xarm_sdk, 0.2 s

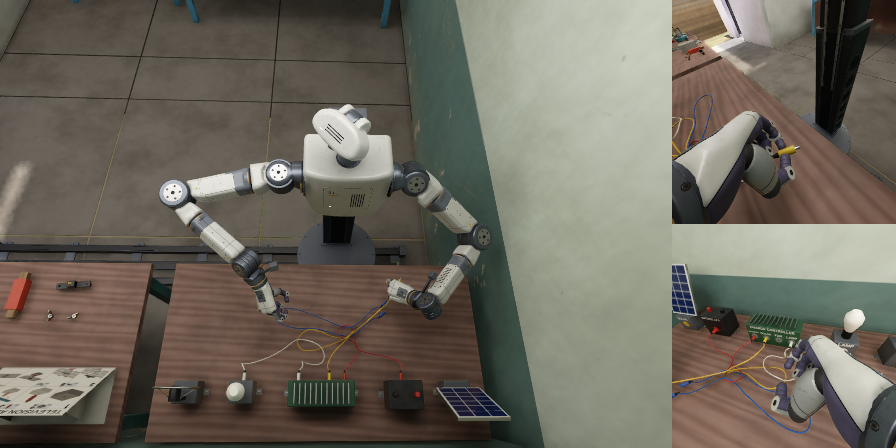R 461 -198 207, 2 61 -79, 100 -4 0, 12, tips 17 28 106, 18 66 107, 6 44 74, -10 40 66, -21 39 60. L 342 218 71, -38 13 -91, 35 94 -1, 1, tips 18 -35 106, 19 -55 108, 6 -45 63, -10 -42 56, -22 -42 50. Base. Camera 735 -80 1518, -41 4 -91, 1 100 4
right.set_servo_cartesian([460.6, -197.6, 207.5, -179.7, -37.9, 87.6])
right.set_gripper_position(104)
right.move_thumb(17.0, 28.2, 106.3)
right.move_index(17.8, 66.3, 107.5)
right.move_middle(6.2, 43.6, 73.9)
right.move_ring(-9.8, 40.3, 65.9)
right.move_little(-21.5, 38.8, 59.5)
left.set_servo_cartesian([342.4, 218.2, 70.5, -179.5, -24.0, 159.5])
left.set_gripper_position(5)
left.move_thumb(18.0, -34.8, 106.0)
left.move_index(18.7, -55.5, 107.6)
left.move_middle(6.5, -45.3, 62.7)
left.move_ring(-10.0, -42.0, 56.0)
left.move_little(-22.0, -42.0, 50.5)
base.move(0.0, 0.0, 0.0)

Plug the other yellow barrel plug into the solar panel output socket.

right.set_servo_cartesian([460.6, -198.6, 207.3, -179.7, -38.0, 87.6])
right.set_gripper_position(107)
right.move_thumb(17.0, 28.1, 106.3)
right.move_index(18.1, 66.5, 107.6)
right.move_middle(6.2, 43.6, 73.4)
right.move_ring(-9.8, 40.4, 65.3)
right.move_little(-20.9, 38.8, 59.5)
left.set_servo_cartesian([342.4, 217.3, 70.6, -179.6, -24.0, 159.6])
left.set_gripper_position(0)
left.move_thumb(19.0, -45.2, 100.5)
left.move_index(21.3, -44.8, 101.0)
left.move_middle(6.5, -44.6, 62.4)
left.move_ring(-10.5, -41.5, 56.7)
left.move_little(-21.4, -41.6, 50.7)
base.move(0.0, -17.9, 0.0)
